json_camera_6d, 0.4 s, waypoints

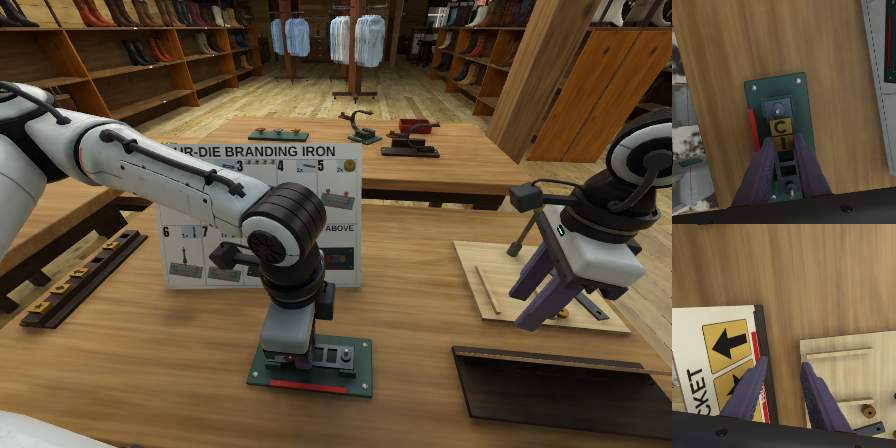R 297 131 385, 0 78 63, 35 -59 73, 45. L -48 200 388, -1 77 63, 10 -63 77, 26. Base. Head 18 39. Camera 443, 0 -78 -63
{"right": {"position": [0.297, 0.131, 0.385], "rotation": [-0.936, -0.222, 0.274, 0.353, -0.586, 0.729], "gripper": 0.045}, "left": {"position": [-0.048, 0.200, 0.388], "rotation": [-0.995, -0.069, 0.074, 0.101, -0.629, 0.771], "gripper": 0.026}, "base": [0.000, 0.000, 0.000], "head": [0.314, 0.680]}

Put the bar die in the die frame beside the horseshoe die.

{"right": {"position": [0.297, 0.131, 0.385], "rotation": [-0.936, -0.222, 0.274, 0.353, -0.586, 0.729], "gripper": 0.045}, "left": {"position": [-0.048, 0.201, 0.389], "rotation": [-0.995, -0.068, 0.075, 0.101, -0.622, 0.777], "gripper": 0.038}, "base": [0.000, 0.000, 0.000], "head": [0.313, 0.680]}
